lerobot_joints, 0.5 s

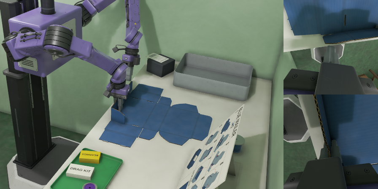R joints 118 19 47 107 -52 -54 -12, 443 -47 779, 0 12 -99, 100 8 1, 7. L joints 139 41 31 128 -50 -47 60, 400 145 829, 3 -25 -97, -14 -96 25, 0. Torso joints 649. Base. Camera 1028 -1306 1670, -30 81 -51, 92 39 7
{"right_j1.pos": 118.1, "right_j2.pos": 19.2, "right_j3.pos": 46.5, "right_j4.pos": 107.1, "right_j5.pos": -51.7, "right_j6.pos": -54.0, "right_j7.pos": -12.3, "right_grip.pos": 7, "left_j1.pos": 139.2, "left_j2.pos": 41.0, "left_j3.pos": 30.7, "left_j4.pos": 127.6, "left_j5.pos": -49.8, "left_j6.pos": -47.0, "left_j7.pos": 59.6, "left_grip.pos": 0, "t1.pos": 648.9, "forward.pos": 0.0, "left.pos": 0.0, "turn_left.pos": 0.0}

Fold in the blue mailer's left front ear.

{"right_j1.pos": 117.6, "right_j2.pos": 18.9, "right_j3.pos": 46.4, "right_j4.pos": 106.7, "right_j5.pos": -51.8, "right_j6.pos": -53.9, "right_j7.pos": -12.4, "right_grip.pos": 0, "left_j1.pos": 127.8, "left_j2.pos": 33.8, "left_j3.pos": 32.7, "left_j4.pos": 115.7, "left_j5.pos": -48.6, "left_j6.pos": -41.8, "left_j7.pos": 65.9, "left_grip.pos": 0, "t1.pos": 649.4, "forward.pos": 0.0, "left.pos": 0.0, "turn_left.pos": 0.0}
